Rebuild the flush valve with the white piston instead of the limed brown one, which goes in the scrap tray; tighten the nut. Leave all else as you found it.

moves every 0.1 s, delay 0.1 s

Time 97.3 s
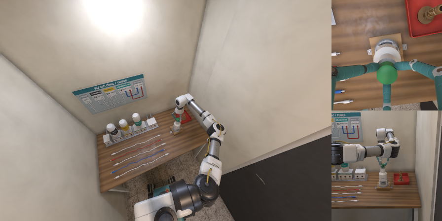C552 R530745410500600500593500463029t500479698i519510698m482511699e585674339

R499500498500568500500
R499500498499569500500m518487493
R499500498499569500500
R499500498499569500500
R499500498500569499500
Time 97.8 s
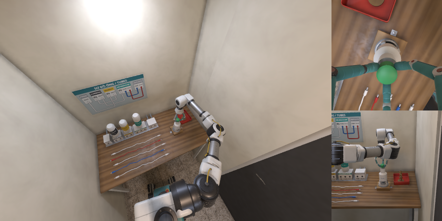C552 R530745410500600500506500400029t500479698i519510698m482510699e584676338

R499500498500569500500
R499500498500569500500
R499500498500568500500
R499500498500568500500
R499500498500568500500
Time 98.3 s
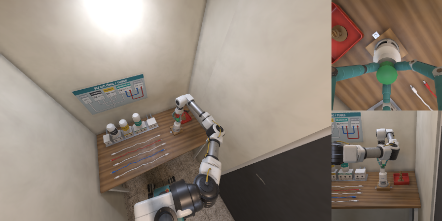C552 R530745410500600500423500436029t500479698i519510698m482510699e584678338

R499500498500569500500
R499500498499569500500
R499500498499569500500
R499500498500565500500
R499500498500546500500
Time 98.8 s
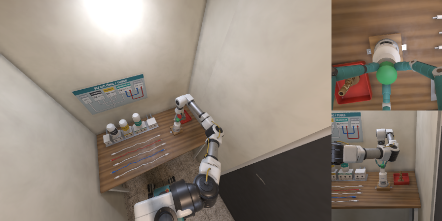C552 R530745410500600500410500543029t500479698i518510698m481510699e583681338

hold
hold
hold
R499500499500500500500
hold
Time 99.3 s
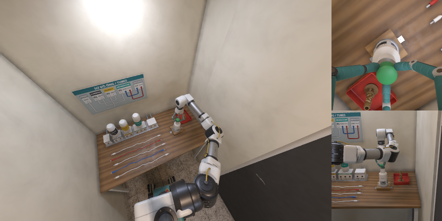C552 R530745410500600500427500568029t500479698i518510698m481510699e583681338

R499500498500500500500t500510497i485492495m515491494
R499499498500502500500t500504500i495497499m505497499
R499499498500500500500t500499500i500501500m499500500
R499499499500480500500t500499500i501501500m499500500
R499499499500456500500t500498500i501501500m499500500
R499499499500439500500t500498500i502501500m499501500
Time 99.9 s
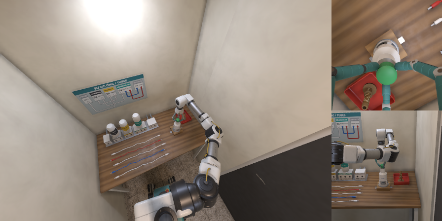C552 R530745410500600500415500552034t500477699i520512699m479511699e583681338

R499498499501432500500t500494500i505502500m496504500
R499498498501431500500t500494500i506503500m495504500
R499498498500431500500
R499498498500431500500t500498501i502501501
R499498499500431500500i501501501
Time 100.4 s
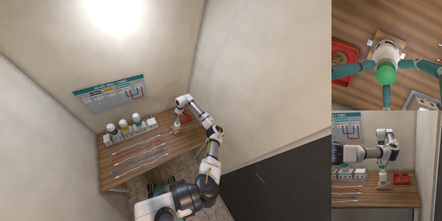C552 R530745410500600500411500454047t500470699i526515699m474515699e583678338

R499498499501431500500
R499498498501431500500
R500499498501431500500
R499498498500430500500
R499498499500430500500
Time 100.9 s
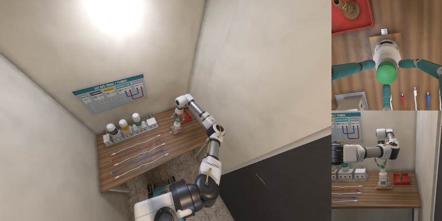C552 R530745410500600500485500401048t500470700i527516700m474515699e584677338

R499498499500431500500
R499499498501431500500
R500499498501431500500
R499498498500431500500
R499498499500431500500
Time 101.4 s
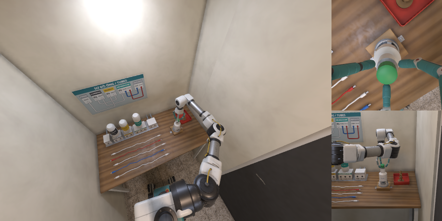C552 R530745410500600500584500446048t500470700i527516700m474515699e585674339

R499498499500431500500
R499498499500431500500
R500499498500431500500
R500498498500430500500
R499498498501430500500
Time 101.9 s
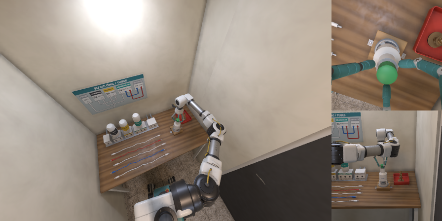C552 R530745410500600500589500546048t500470700i527516700m474515699e585673339

R499498499501434500500t500504500i497498500m502499501
R499499498500452500500t500506500i492495500m507496501
R499498499500472500500t500506500i495497500m509495501
Rt500506500i495497500m505497500
Rt500504499i495497499m505497498
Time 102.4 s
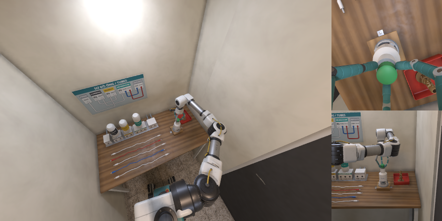C552 R530745410500600500543500590034t500476700i520512700m479511700e585672339

R499499498t500514495i482489493m519490492
Rt500521492i473485489m528485488
Rt500519493i475486490m526486489
R499498498500504500500t500522492i471484487m530483487
R499498499500523500500t500523492i469483486m531481486
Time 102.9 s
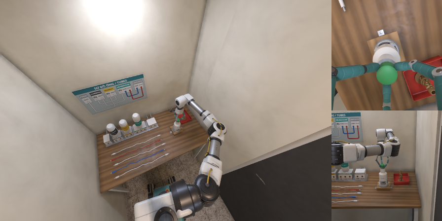C552 R530745410500600500543500590029t500480698i518511699m482511699e585672339

R499498499500545500500i468482486m532480486
R499498499500562500500t500524491i468482485m532480485
R500498498500568500500
R500498498500569500500t500523492i468482486
R499498498500569500500t500524491i468482485
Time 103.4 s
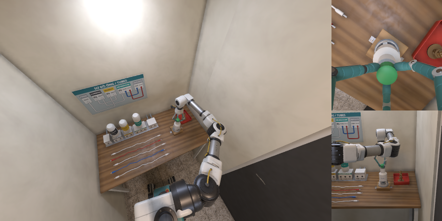C552 R530745410500600500592500538029t500480698i518510699m481511699e585673339

R499498498500569500500
R499498498500570500500
R499498498500570500500i466482485m533480485
R499498498500569500500
R499498498500569500500t500525491i465482484m534480484
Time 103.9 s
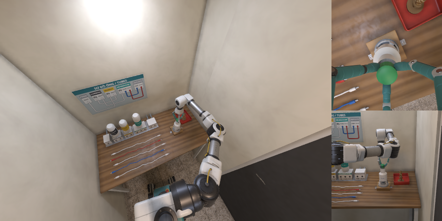C552 R530745410500600500579500439029t500480698i518511699m482511699e585674338

R499498498500569500500
R499498498500570500500
R499498498500570500500t500528489i461479481m538477481
R499498498500569500500t500524491i466482484m534480484
R499498498500569500500
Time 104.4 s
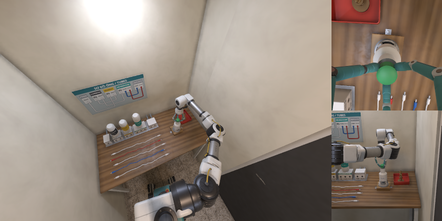C552 R530745410500600500477500403029t500480698i518511699m481510699e584677338

R499498498500569500500
R498498498500569500500
R498498498500569500500
R498498498500570499500t500525491i465481484m534479484
R498498498500570499500t500529489i460479480m539477480
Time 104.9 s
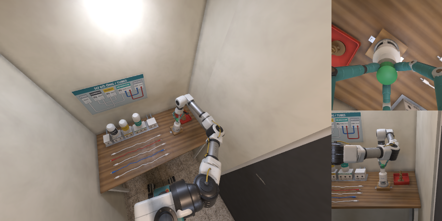C552 R530745409500600500404500471029t500480698i518511699m481510699e583679338

R498498498500570500500t500534486i456476476m544474476
R499498498500569500500t500537484i452473472m548472472
R499498499500566500500t500528489i463479481m538478481
R499498499500548500500t500510498i487492496m514492496
R499497499500524500500t500499500i501500500m500501500
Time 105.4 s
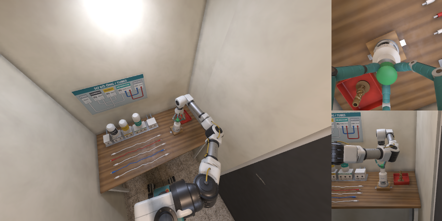C552 R530746409500600500419500558029t500480698i517511698m481510699e583681338

R499497499500488500500t500499500i501501500m499501500
R499498499500459500500t500499500i501501500m499501500
R499498498501440500500t500498500i501501500m499501500
R500499498501433500500t500494500i506503500m495503500
R500499498501431500500t500492500i507503500m494504500
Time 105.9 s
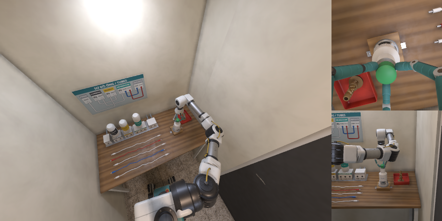C552 R530745410500600500401499515037t500475699i521513699m478512699e583680338

R500499499500431499500t500494501
R499498499500431499500t500498501m498502500
R499498499500431500500
R499498498500430500500
R500499498500431500500
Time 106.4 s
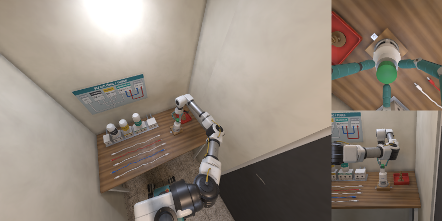C552 R530745410500600500437500422049t500469699i526515699m473515699e584677338

R499499498501431500500
R499499499500431500500
R499498499500430500500
R499498499500430500500
R499499498501431500500
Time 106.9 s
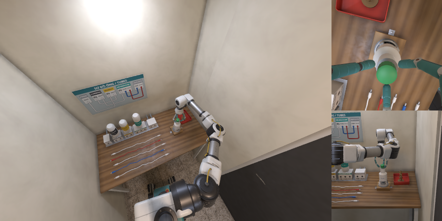C552 R530745410500600500527500404049t500469699i526515699m473516699e584676339

R499499498501431500500
R499498498500431500500
R499498498500431500500
R499498499500431500500
R500499498500431500500
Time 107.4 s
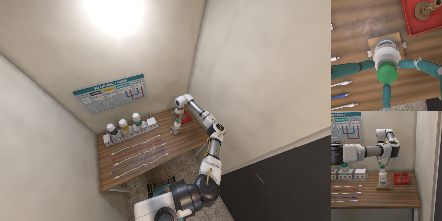C552 R530745410500600500599500485049t500469699i526515699m473516699e585674339

R500499498500431500500
R499498499500431500500
R499498499500431500500
R499498499500434500500t500503500i499499500m502499500
R499498498500451500500t500508500i494496500m507496500
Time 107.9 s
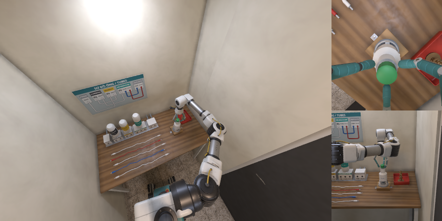C552 R530745410500600500564500577048t500470699i526515699m473515699e585672339

R500499498500472500500t500501500i499499500m501499500
Rt500511497i486492496m514492496
R499499498500496500500t500502500i499500500m502499500
R499499499500499500500t500504501i498499501m503498501
Rt500508498i489494497m512494497
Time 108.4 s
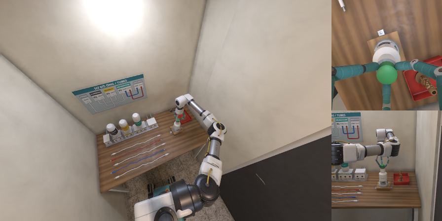C552 R530745410500600500542500591034t500477700i520512699m480512700e585672339

Rt500524491i469482487m532482486
Rt500528488i465479483m537479482
R499498498t500525490i468481485m535481483
R499498498500513500500t500526490i466480484m536480482
R499498499500535500500t500527490i465479484m537479482
R499498499500555500500t500527489i463479482m537478481
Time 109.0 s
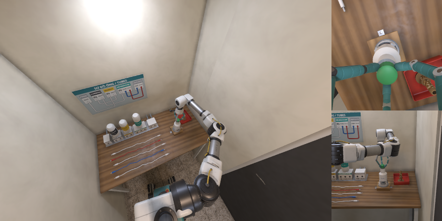C552 R530746410500600500550500587029t500480698i519510698m483511698e585672339

R499498499500565500500t500528489i462480482m537476481
R499498499500568500500t500529488i461480481m538476480
R499498499500569500500t500530488i460479480m539475479
R499498499500569500500i459479480m540475478
R499498498500570500500t500531487i458478479m541474477
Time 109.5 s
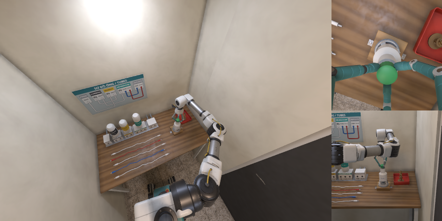C552 R530746410500600500598500518029t500480697i519510698m483511698e585673339

R499498498500570500500t500532487i457478479m542474477
R500498498500570500500i456477478m543473476
R500498498500569500500t500533486i455477477m543472475
R499498498500569500500t500534486i454477476m544472474
R499498498500569500500t500535485i454476475m545472473
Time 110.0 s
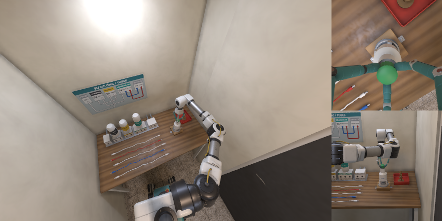C552 R530746410500600500565500424028t500480697i518510698m483511698e585675338

R499498498500570500500i453476475m546471473
R499498498500570500500
R499498498500569500500
R499498498500569500500t500536485m547471472
R499498498500569500500
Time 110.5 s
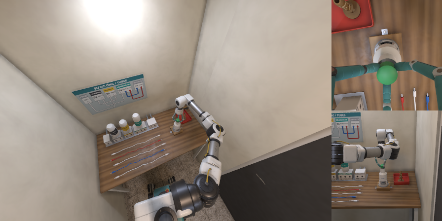C552 R530746410500600500457500410028t500480697i518511698m482511698e584677338

R499498498500570500500
R499498498500570500500
R498498498500569500500
R498498498500569500500
R498498498500569500500
